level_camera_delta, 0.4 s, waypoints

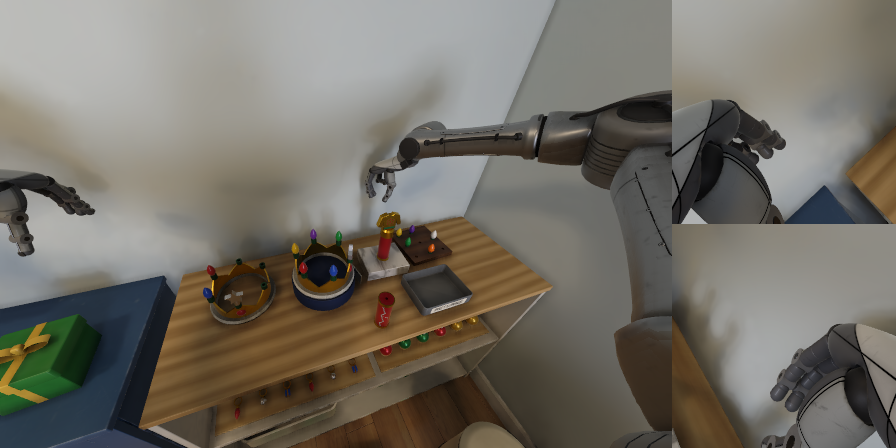R 142 378 649, -2 100 0, -73 -1 68, 31, tips 15 27 134, 25 74 135, 7 74 136, -11 44 71. L -539 271 343, 0 100 0, 12 0 -99, 104, tips 9 10 133, 25 -112 135, 6 -113 135, -11 -113 131. Base. Camera 612, 0 61 79, 100 0 0

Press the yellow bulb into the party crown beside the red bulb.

R597560540500500498499t500500500i499499500r500500500 L500500500 B500500500
